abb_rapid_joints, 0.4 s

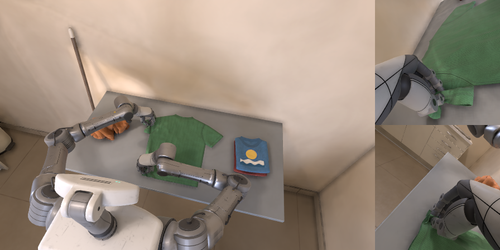R joints 49 34 -64 129 59 -65 4, 424 63 16, 0 4 -100, -3 100 4, 0, tips 19 50 130, 26 63 135, 7 63 134, -11 60 131. L joints 54 45 -52 90 74 -55 -9, 727 152 15, 2 -3 -100, -56 83 -4, 0, tips 18 -47 131, 25 -60 134, 6 -59 133, -11 -59 131. Torso joints 710. Base. Camera -61 -253 1104, 60 13 -79, 22 -97 1
T_ROB_R: MoveAbsJ [49.1,33.5,-64.0,129.4,58.8,-65.3,3.9], vmax, fine, tool0;
T_ROB_R: g_MoveTo 0.0;
T_ROB_R: Set_thumb [18.7,49.6,130.4];
T_ROB_R: Set_index [25.8,62.9,134.7];
T_ROB_R: Set_middle [7.0,63.1,134.2];
T_ROB_R: Set_ring [-11.0,60.4,131.4];
T_ROB_L: MoveAbsJ [54.2,45.1,-52.0,90.1,74.3,-54.8,-8.6], vmax, fine, tool0;
T_ROB_L: g_MoveTo 0.0;
T_ROB_L: Set_thumb [18.3,-47.0,130.8];
T_ROB_L: Set_index [24.9,-60.2,134.2];
T_ROB_L: Set_middle [6.0,-59.5,133.2];
T_ROB_L: Set_ring [-11.0,-59.0,131.4];
Set_torso [710.3];
Set_base [0.0,0.0,0.0];

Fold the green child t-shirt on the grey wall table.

T_ROB_R: MoveAbsJ [48.9,33.8,-64.2,129.4,58.8,-65.4,3.7], vmax, fine, tool0;
T_ROB_R: Set_thumb [20.6,71.8,118.3];
T_ROB_R: Set_index [22.0,44.0,126.6];
T_ROB_R: Set_middle [5.7,54.1,130.1];
T_ROB_R: Set_ring [-11.0,59.3,131.4];
T_ROB_L: MoveAbsJ [54.3,44.6,-52.3,89.7,74.1,-54.8,-8.5], vmax, fine, tool0;
T_ROB_L: Set_thumb [21.2,-72.9,118.0];
T_ROB_L: Set_index [21.6,-41.5,126.5];
T_ROB_L: Set_middle [5.6,-52.7,130.3];
T_ROB_L: Set_ring [-11.0,-56.7,131.4];
Set_base [0.0,0.2,0.0];
